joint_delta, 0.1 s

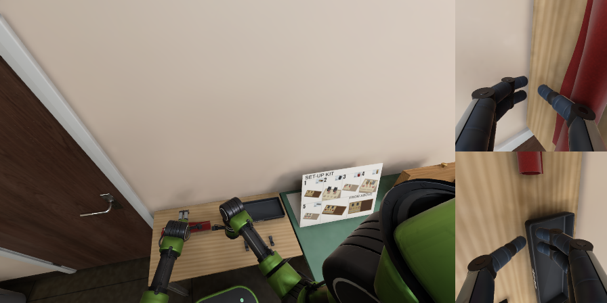R joints -18 -9 100 7 -106 27, 412 -127 926, 40 -6 -92, 91 -13 40, 14, tips 0 -16 145, 12 15 146, -12 15 146. L joints -23 -6 88 -3 -69 15, 524 72 914, 79 -12 -60, -59 10 -80, 14, tips 0 18 146, 12 -13 147, -12 -13 146. Torso joints 824. Base. Camera 107 -23 1828, 63 -19 -75, -29 -96 0

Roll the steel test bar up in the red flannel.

R499498502500500501499t500500500i500500500m500500500 L489462557495488512501t500500501i500500500m500499500 B500500500
